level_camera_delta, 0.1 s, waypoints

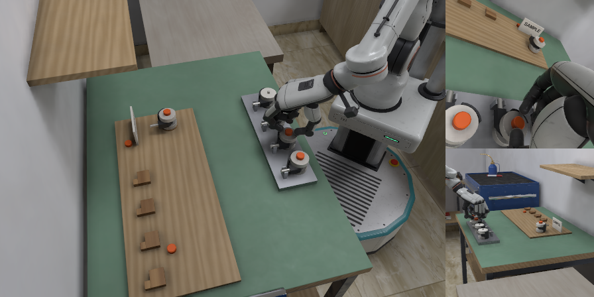R 181 764 701, -4 100 2, -97 -4 25, 14, tips 24 42 155, 24 91 157, 9 62 105, -14 57 94, -30 56 85. Base. Camera 827, -1 77 64, 100 1 0

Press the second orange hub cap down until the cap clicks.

R501502500499499500501t500500500i500500500m500500500r500500499l500500499 B500500500
